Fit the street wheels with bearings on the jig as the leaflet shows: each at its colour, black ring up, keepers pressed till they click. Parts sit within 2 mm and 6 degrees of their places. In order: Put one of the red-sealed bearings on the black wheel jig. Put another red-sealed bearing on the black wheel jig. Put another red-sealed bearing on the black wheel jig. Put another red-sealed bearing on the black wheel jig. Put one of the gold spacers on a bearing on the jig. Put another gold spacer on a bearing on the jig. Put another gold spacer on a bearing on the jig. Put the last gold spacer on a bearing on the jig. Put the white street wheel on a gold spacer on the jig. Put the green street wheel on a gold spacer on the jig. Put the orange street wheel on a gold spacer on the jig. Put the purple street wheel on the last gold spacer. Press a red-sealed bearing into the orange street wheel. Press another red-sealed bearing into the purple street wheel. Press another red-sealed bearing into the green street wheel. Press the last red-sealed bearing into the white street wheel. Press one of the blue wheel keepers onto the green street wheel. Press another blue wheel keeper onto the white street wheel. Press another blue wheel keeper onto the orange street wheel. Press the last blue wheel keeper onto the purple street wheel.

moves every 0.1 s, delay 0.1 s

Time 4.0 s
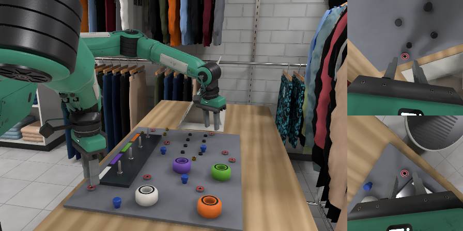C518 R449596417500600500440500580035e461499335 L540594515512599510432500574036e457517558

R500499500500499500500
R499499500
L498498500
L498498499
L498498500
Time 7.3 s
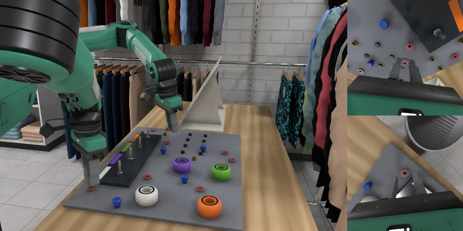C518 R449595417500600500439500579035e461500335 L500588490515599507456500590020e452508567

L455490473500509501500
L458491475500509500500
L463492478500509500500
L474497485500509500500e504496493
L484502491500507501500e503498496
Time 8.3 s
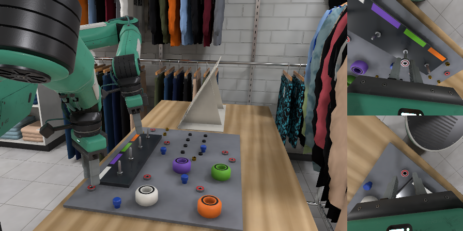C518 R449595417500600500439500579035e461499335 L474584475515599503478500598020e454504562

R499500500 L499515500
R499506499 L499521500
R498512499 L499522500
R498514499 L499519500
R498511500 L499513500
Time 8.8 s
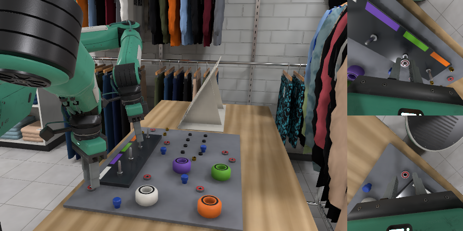C518 R449598417500600500439500579035e462501335 L474592475515599503478500598020e455509561

R499506500 L499507500
hold
hold
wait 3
R498499501
hold
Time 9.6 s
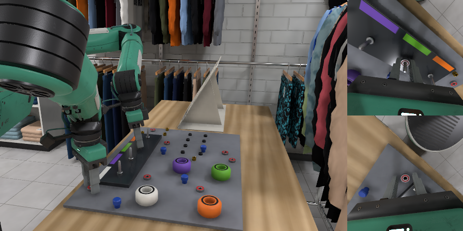C518 R449601417500600500439500579035e462504335 L474595475515599503478500598020e456512561

hold
R499499500
hold
R499499500500500500464 L499499501500500500511
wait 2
L499499500
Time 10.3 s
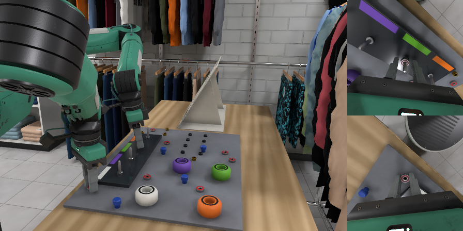C518 R448601417500600500439500579020e462504335 L474595475515599503478500598031e456512561

R499498500e500496501 L499498500
R500493501500501499500 L503494500
R501486503500503499500 L509489500501501500500
R508478509500507500500 L524490499501503500500
R515473515500511501500 L539494498500504501504
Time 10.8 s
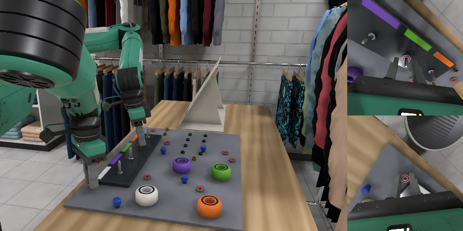C518 R449597417500600500441500581020e462501336 L477593475515599504479499598031e456510561

R522473521500514500500 L550498498500504503500
R525475524500515500500e506485517 L554499498500505503500e509504483
R524479523500516500500e506486518 L555499497499505504500e511505481
R521484520501516500500 L555499497499505504500
R514492514501514500500 L554499497499506504500
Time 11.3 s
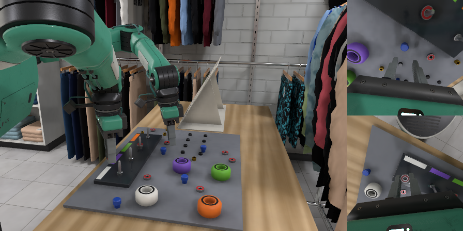C518 R461585428500600500464500593020e464493342 L504592473509600502487499599035e459512554

R508498508500512499500 L554499497499506504500
R503500504500508499500 L555499497499506504500
L554499498500505503500
L551500498500505502500
L545501497500505501500
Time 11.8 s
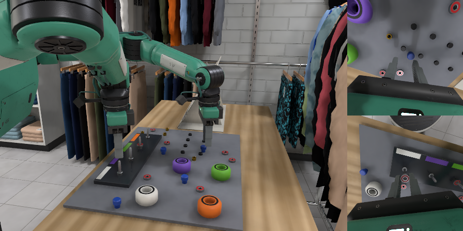C518 R465584431500600500479500598020e465492346 L533592471501600500497500600035e465518537

L532503498500505500500
L519505500500504499500
L508504501
L501501501500501499500
hold
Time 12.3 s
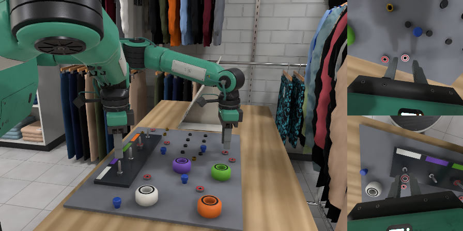C518 R465584431500600500478500598020e465492346 L545594470500600500504500600035e468524521

hold
R499507500
R500515500 L499500500
R500521500 L499507500
R500522500 L499514500
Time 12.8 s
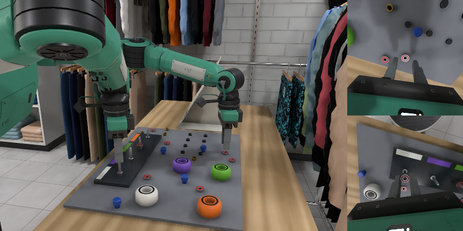C518 R465589431500600500478500598020e466494346 L545594470500600500504500600035e468524521

R499520500 L499516501
R499514500 L499512501
R499507500 L498506501
R499502501e502499504
Re501498503 L499499501
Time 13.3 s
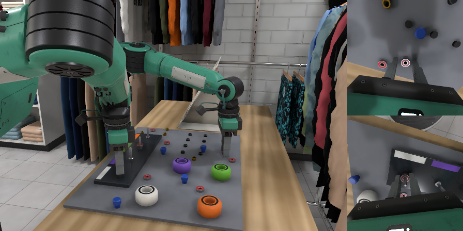C518 R465596431500600500478500598020e468500348 L545601470500600500504500600035e468527520

hold
R499499500500500500511 L498500500500500500465
hold
hold
hold
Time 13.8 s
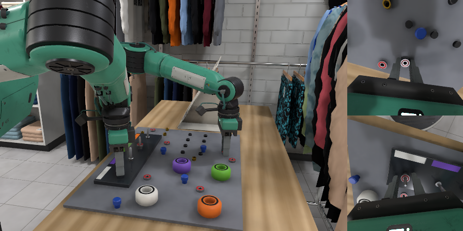C518 R465596431500600500478500598031e468499348 L545601470500600500504500600021e468528520

R499498501 L499497501
R501492501 L497490502
R505486503500501500500 L491482504
R519484507500503500500 L476479510
R533487512500505500500 L461480515
R544492516500506500500e506499515 L452485520
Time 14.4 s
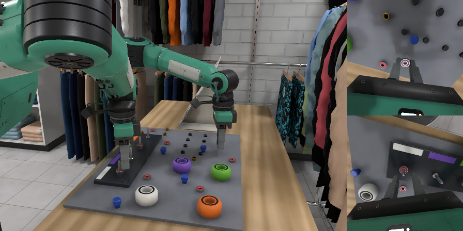C518 R473591433500600500482500598031e468497349 L537593474501600500504500600021e466521533

R549497517500506500505 L448488521e486482550
R551498517500506500500 L446489521
R550498516500507500500 L446488520
R550499516500507499500 L446489520
R550499517500507499500e511509527 L446489521
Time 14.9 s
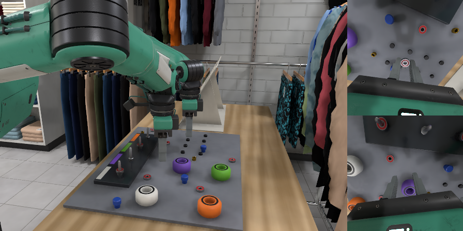C518 R499590441499600500494500600036e473500359 L510588484501600500504500600021e457512559

R551499516500507499500e511510530 L446489521
R551499516500507499500e510512532 L447489520
R550500516500507499500e509515534 L449492518
R550499516500507499500e508515537 L455493517
R550499516500507499500 L467497512
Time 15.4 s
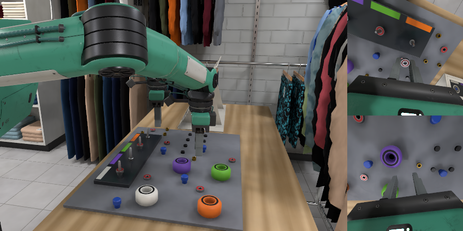C518 R523590449499600500505500600036e477504372 L486584494501600500504500600021e447508574

R550500516500507499500 L479502507
R546503514501507499500 L490503503
R540507512500507499500
R526509507500506499500
R512511504500505499500
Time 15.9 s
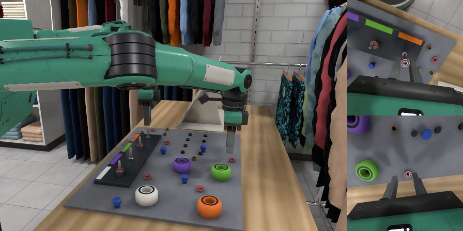C518 R548593457499600500519500598036e479516397 L479584497500600500504500600021e442508580

hold
R500502499
hold
hold
hold
hold
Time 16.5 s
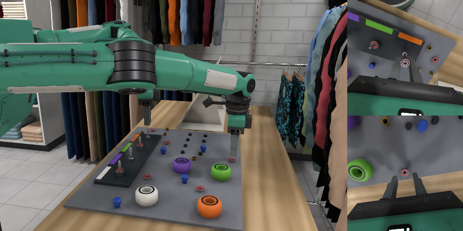C518 R549595457500600500521500598036e479518398 L479584497500600500504500600021e442508580

hold
R498499498
hold
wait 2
L499506499
R499500499 L499514499
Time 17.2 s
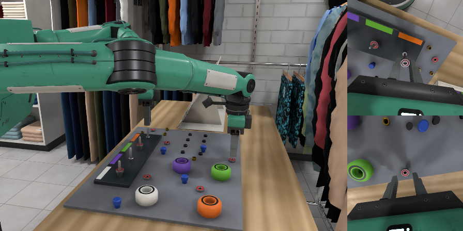C518 R549595457500600500521500598036e479518398 L479584497500600500504500600021e442508580

R498507500 L499521499
R497514500 L500522499
R497516500 L499520499
R499513499 L499514500
R499507499 L499507499
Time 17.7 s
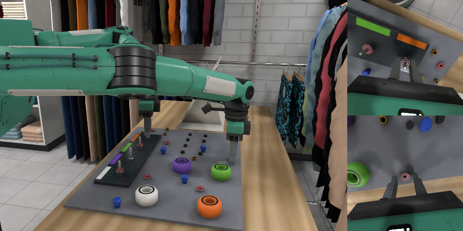C518 R549600457500600500521500598036e479521398 L479595497500600500504500600021e443513579

hold
hold
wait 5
R499499499500501500464 L500499499500500500510
hold
R498499499 L499499499
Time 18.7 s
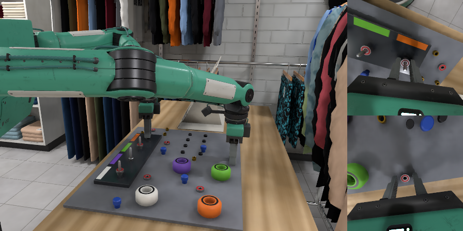C518 R549602457500600500522500598021e479522399 L479596497500600500504500600031e444514579

hold
R497496499 L499497499
R494490499 L499496499500499499500
R484485498 L499492499500495499500
R468485497 L499489500500491500500
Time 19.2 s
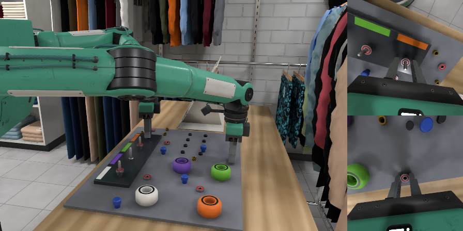C518 R548600457500600500522500598021e479521398 L479595497500600500504500600031e443514579

R454486496e500475467 L499485500500488500500
R447487496e498475468 L498482501500486500500
R445488496e497477473 L497481503500485500500
R445489496 L497483505500484500500
R445489496 L497487507500484500500
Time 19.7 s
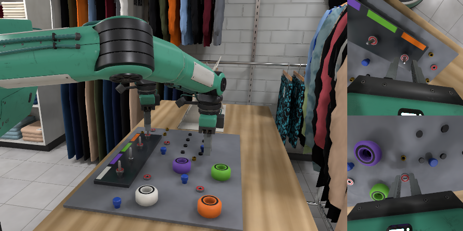C518 R526594456501600500522500598021e479507381 L479588498500600500482500598031e442511581

R445489496 L496490508500484500500
R446489496 L495494511500484500500e492495507
R446489496 L494499513500483500500
R445489496e494483491 L494503514500483500500
R445489497e494482493 L493507516500483500500
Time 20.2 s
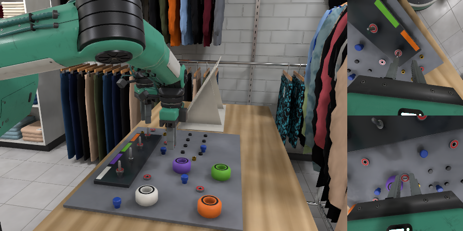C518 R498588454501600500522500598021e475498370 L477584503500600500454501589031e437508585

R448490497 L493509517500483500496
R452491497 L493510517500483500500
R461495497 L493510515501484501500
R474500498 L494510513501484500500
R486503499 L495509510500485500500
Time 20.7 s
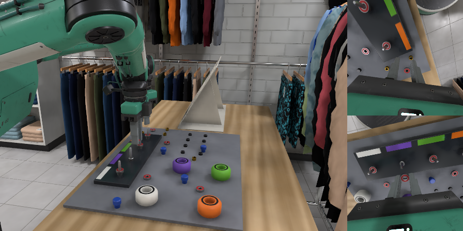C518 R473584453500600500522500598021e473490368 L474589511500600500429500571027e431511591

R494502499 L496507508500485500500
L497506505500486500500
R499499499 L498505502500487500500
L499503500500490500500
L499500500
